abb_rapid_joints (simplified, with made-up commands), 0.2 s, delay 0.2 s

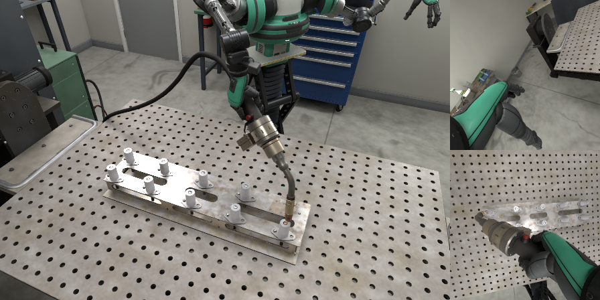R joints -44 129 21 56 139 -81 82, 509 -481 397, 13 72 -68, -7 -68 -73, 5, tips 21 47 120, 18 78 124, 4 56 124, -12 61 121, -28 65 109. L joints 17 56 34 114 64 -111 3, 370 466 459, 0 0 -100, -100 0 0, 96, tips 15 12 123, 21 -106 124, 4 -106 125, -13 -107 122, -28 -104 102. Torso joints 440. Base. Camera 1149 -982 916, -66 39 -64, 52 86 0
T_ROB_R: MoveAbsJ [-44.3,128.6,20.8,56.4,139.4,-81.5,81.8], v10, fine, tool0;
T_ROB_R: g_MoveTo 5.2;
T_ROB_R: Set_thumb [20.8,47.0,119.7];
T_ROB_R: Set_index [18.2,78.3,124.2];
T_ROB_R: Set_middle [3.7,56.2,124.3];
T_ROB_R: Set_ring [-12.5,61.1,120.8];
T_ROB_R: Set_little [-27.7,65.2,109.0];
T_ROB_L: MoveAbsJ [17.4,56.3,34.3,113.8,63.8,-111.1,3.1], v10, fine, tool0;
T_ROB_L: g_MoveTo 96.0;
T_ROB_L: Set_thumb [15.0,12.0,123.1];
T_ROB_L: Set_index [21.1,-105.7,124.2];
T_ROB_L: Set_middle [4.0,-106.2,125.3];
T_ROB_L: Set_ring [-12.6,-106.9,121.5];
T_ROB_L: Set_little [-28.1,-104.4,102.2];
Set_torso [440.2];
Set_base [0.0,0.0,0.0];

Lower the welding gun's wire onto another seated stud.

T_ROB_R: MoveAbsJ [-32.5,123.9,16.5,63.2,134.2,-83.2,84.2], v300, fine, tool0;
T_ROB_R: g_MoveTo 0.0;
T_ROB_R: Set_thumb [20.4,68.5,107.1];
T_ROB_R: Set_index [20.0,59.6,121.3];
T_ROB_R: Set_middle [4.3,46.2,120.5];
T_ROB_R: Set_ring [-12.5,61.3,120.8];
T_ROB_R: Set_little [-27.7,65.3,109.0];
T_ROB_L: MoveAbsJ [16.9,55.9,35.3,114.2,63.9,-111.5,2.7], v20, fine, tool0;
Set_base [0.0,-0.2,0.0];
